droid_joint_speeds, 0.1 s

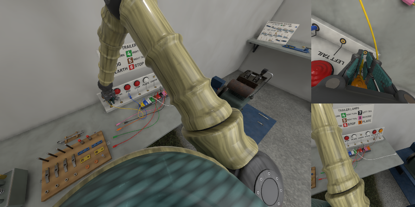R joints 127 -8 20 99 -46 -15 39, 794 44 112, 29 10 -95, -36 93 -1, 11. Torso joints 701. Base. Head -26 49. Camera 121 -35 746, 59 -29 -76, -44 -90 0

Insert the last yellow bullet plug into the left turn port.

[-0.10, 0.00, -0.03, -0.07, 0.01, 0.05, 0.01, 1.00, 0.000, 0.000, 0.000, 0.00, 0.00, 0.00]
